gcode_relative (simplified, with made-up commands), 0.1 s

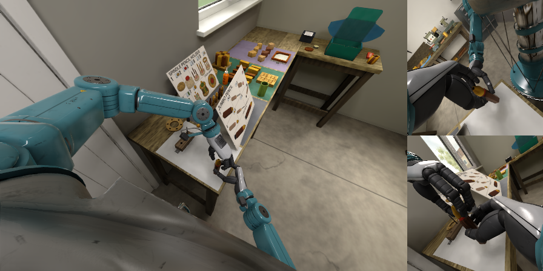R 370 88 88, 9 98 -19, 100 -9 1, 17, tips 17 29 124, 25 61 125, 7 61 125. L 369 91 141, -1 2 -100, 26 97 2, 37, tips 15 -21 124, 24 -73 125, 6 -73 125. Base. Head 25 53. Camera 102 32 668, 54 25 -80, 42 -91 0

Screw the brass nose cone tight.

T1 G91 G1 X0.0 Y0.0 Z0.0 A0.0 B0.0 C0.0 S2.7
T2 G91 G1 X0.3 Y-0.1 Z-1.0 A0.2 B-0.2 C8.9 S37.6
